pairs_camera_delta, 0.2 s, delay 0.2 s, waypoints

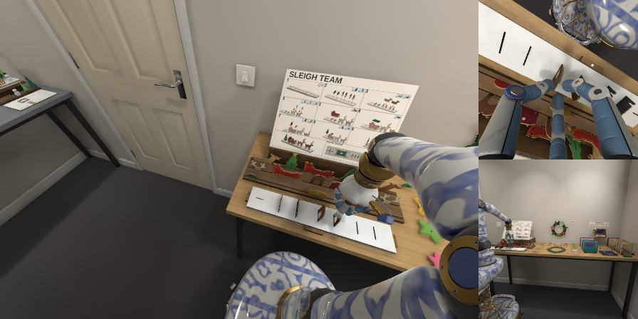R 323 158 546, 2 71 70, -94 -22 25, 15, tips 0 -16 147, 13 8 146, -14 8 146. Base. Head 16 48. Camera 605, 0 -67 -74

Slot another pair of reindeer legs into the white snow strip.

position x=+39 y=-37 z=-2 rotation rx=+0.8 ry=+15.1 rz=+15.8 grip=-1 thumb thumb_x=+0 thumb_y=+0 thumb_z=+0 index index_x=+1 index_y=+0 index_z=+0 middle middle_x=+0 middle_y=+1 middle_z=+0 | base forward=+0 left=+0 turn_left=+0.0
